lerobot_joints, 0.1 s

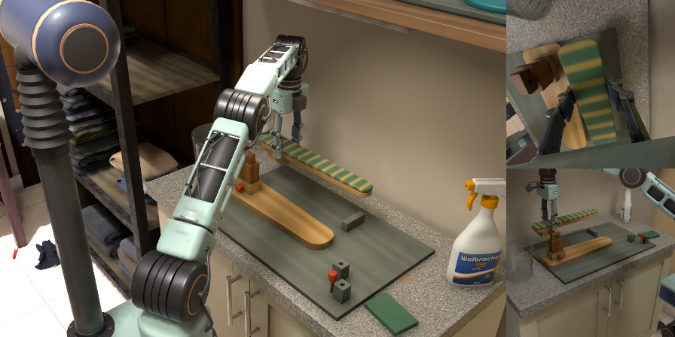R joints -27 52 8 40 -6 88 -61, 602 325 141, 0 1 -100, 100 4 0, 56. Torso joints 276. Base. Camera -314 -647 865, 54 66 -51, 77 -64 -1
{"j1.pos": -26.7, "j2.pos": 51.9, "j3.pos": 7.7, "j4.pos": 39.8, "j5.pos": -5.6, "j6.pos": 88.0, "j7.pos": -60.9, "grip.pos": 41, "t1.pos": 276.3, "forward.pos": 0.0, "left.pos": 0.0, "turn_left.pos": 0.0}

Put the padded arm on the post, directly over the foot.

{"j1.pos": -28.2, "j2.pos": 45.7, "j3.pos": 7.8, "j4.pos": 44.8, "j5.pos": -5.5, "j6.pos": 89.5, "j7.pos": -58.1, "grip.pos": 33, "t1.pos": 276.3, "forward.pos": 0.0, "left.pos": 0.0, "turn_left.pos": 0.0}
